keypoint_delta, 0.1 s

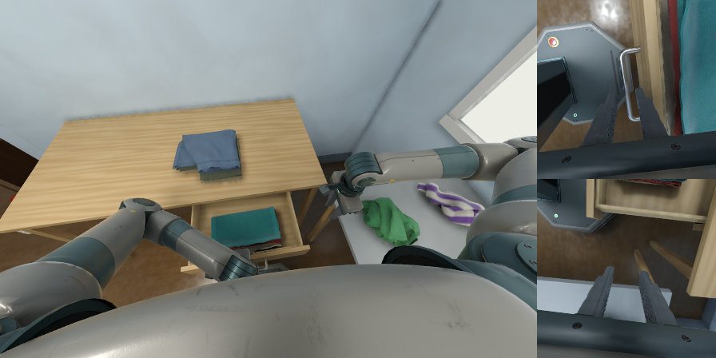R 234 623 260, 0 100 0, -12 0 99, 41. L -78 747 66, -2 99 10, -16 -11 98, 31. Base. Head -9 57. Camera 1524, 0 84 54, 100 0 0

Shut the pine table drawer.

R500500500 L506533491497493519497502521 B500500500
